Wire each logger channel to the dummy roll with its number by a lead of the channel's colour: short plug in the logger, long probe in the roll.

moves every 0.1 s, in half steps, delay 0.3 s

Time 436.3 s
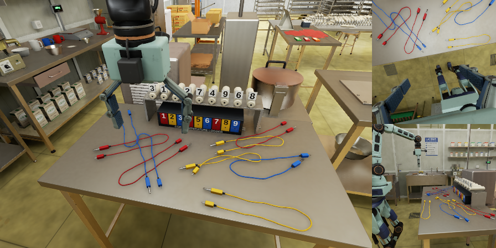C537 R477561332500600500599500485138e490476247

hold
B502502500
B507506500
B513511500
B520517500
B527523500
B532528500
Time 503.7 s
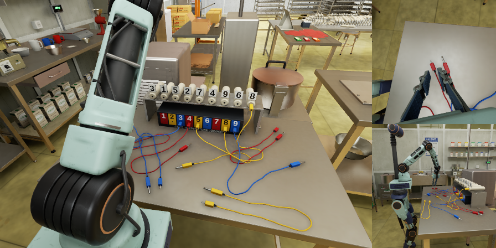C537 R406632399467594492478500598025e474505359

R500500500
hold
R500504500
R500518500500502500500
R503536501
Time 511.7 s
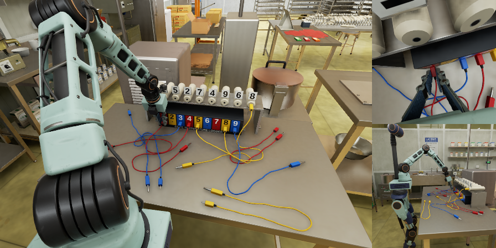C537 R465638444508594535597500477014e436511362

R501500504
R501498504502500499500
hold
R498500501
hold
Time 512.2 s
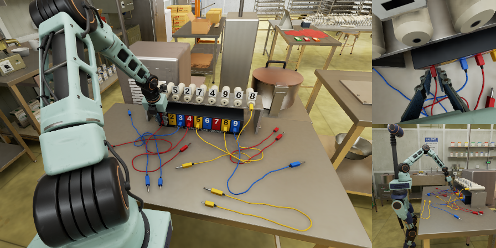C537 R466638444508593535597500477025e436511362

hold
hold
R500482494
R498464486500504500500
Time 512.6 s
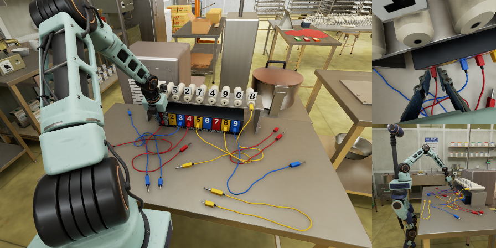C537 R465637444508593535597500477025e436511362

R499452471500516500500
R500456454500532500500
R501472441500554500500
R505494431500570500500
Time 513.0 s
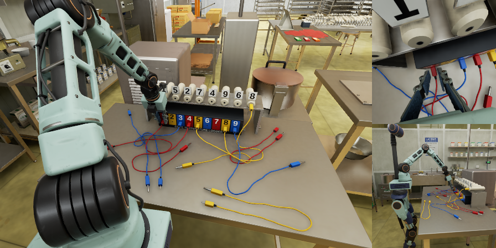C537 R465634443508593535597500476025e435508360

R508504428499578498500
R510504427499580498500
R507504426499580498500
R507504424500580500500e418564476
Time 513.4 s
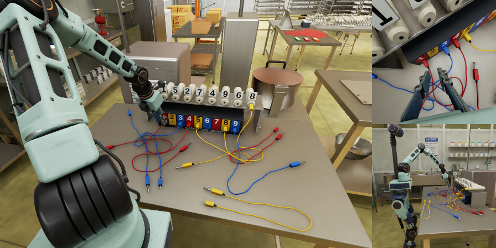C537 R465628430520593530582501443025e420506350

R507504426500580500500
R507506426500580500500
R507506426500580500500
R507506424498580501500
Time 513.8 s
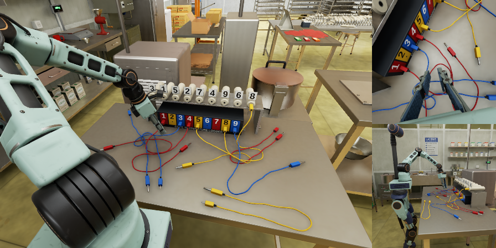C537 R467629412533594511529501404025e397520343

R505506425498578501500
R505506425500580500500e490532509
R507504424500580500500e496528512
R505504427500578500500
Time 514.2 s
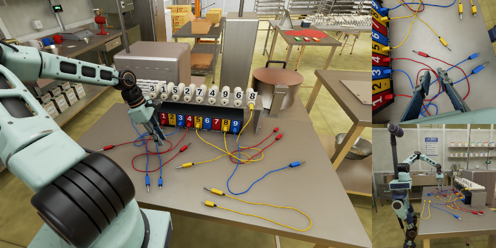C537 R468630396533594490471500404025e392528343

R507504426500580500500
R503506427500578500500
R505504431500572500500
R503504440500564500500e513506519
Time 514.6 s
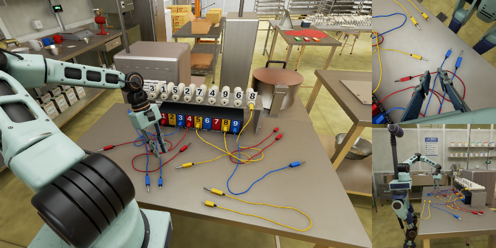C537 R469631380522594473422500437025e392532346

R502502455500548500500e509508516
R502502474500528500500
R500500487500514500500
R501500496
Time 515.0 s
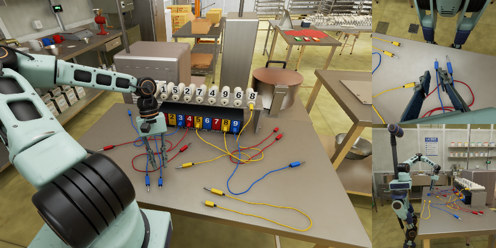C537 R469632366506594466401500484025e394533349

hold
hold
R498522501
R497544499
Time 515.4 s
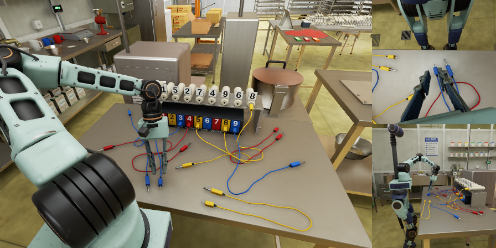C537 R469632364502594466400500494025e395533350

R496556499
R496556499500502500500
R497546499e502528514
R500528500501500502500e501522510
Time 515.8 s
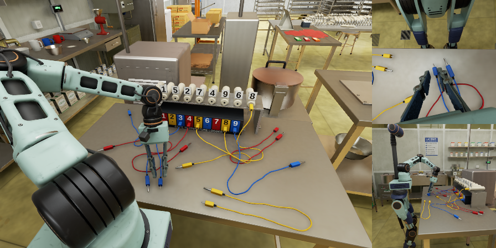C537 R469640363502594465400500494025e395537352

R500512500e502512506
R500506500500500500475e501504502
hold
hold
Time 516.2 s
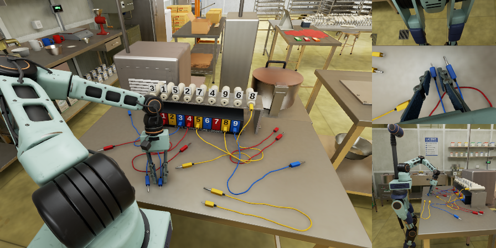C537 R468646363501594465400499494025e396541355

R504506501
hold
hold
hold
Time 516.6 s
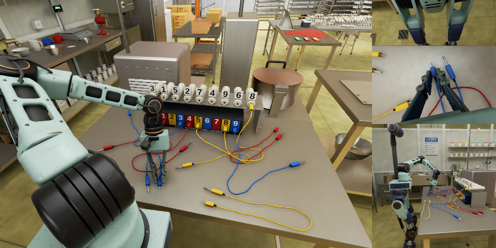C537 R468646363501594465400499494014e396541355

hold
R504488499501500497500
R504466501503498495500
R506440504501486496500
R511428509497472499500
R527446517496450499500e492472477
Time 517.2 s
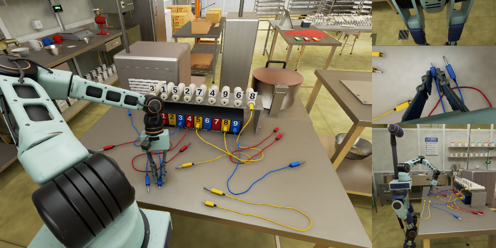C537 R469644363502594465400500494014e395539353

R539474523496432499500e492486484
R542492531497422499500e495486485
R542494532497420499500e497478484
R545494536497420499500e505474490
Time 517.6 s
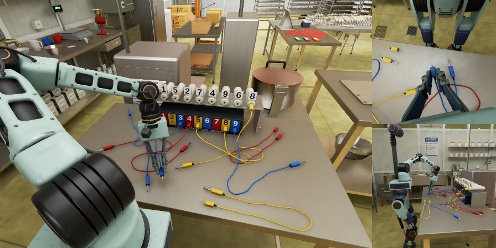C537 R473632366513594467406501467014e393532348

R545494542499422498500
R545494548499422498500
R547494552499422498500
R548494556499422498500
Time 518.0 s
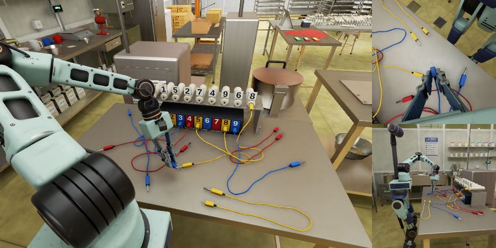C537 R481631372528593476435500424014e394529346

R547494558499422498500
R548496562499420498500
R548498562499422498500e623422514
R547496565499424498500e643426512
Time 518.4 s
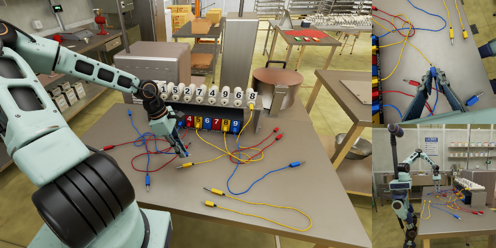C537 R493630385538593499495501400014e407513348

R545496567500428500500e656436506
R544494570500430500500
R545496572498432501500
R544494576500432500500
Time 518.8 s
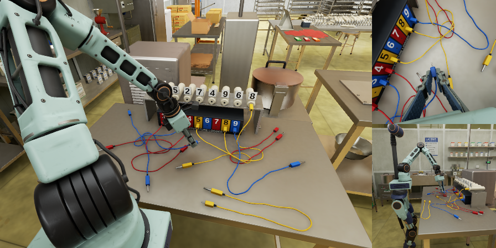C537 R503629398534592519550500413014e436499351

R543496580501430502500
R541504573501436502500
R530526553501454502500
R515542533503474501500
